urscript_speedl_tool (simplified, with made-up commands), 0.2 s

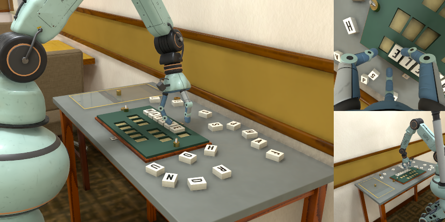R 47 439 1144, 16 95 -27, -47 31 83, 59, tips 0 -38 146, 33 19 147, -33 19 147. Base. Camera 498, 0 34 94, 100 0 0

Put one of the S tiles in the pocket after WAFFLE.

speedl(in_tool([-0.202, -0.049, -0.020, 0.00, 0.10, 0.17]), a=5)
rq_move(147)
set_thumb([0.000, 0.000, 0.000])
set_index([0.000, 0.000, 0.000])
set_middle([0.000, 0.000, 0.000])
set_base([0.000, 0.000, 0.00])
